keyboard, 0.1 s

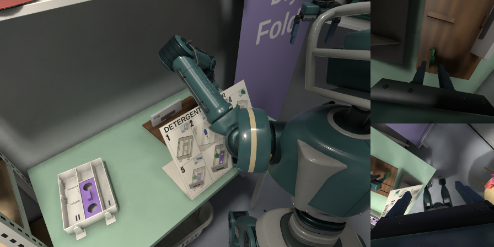R 437 348 790, 0 100 0, 100 0 -8, 110. L 67 657 842, -1 100 1, -68 -1 73, 30. Base. Camera 761, -3 69 73, 100 5 0

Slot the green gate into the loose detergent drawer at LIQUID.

-
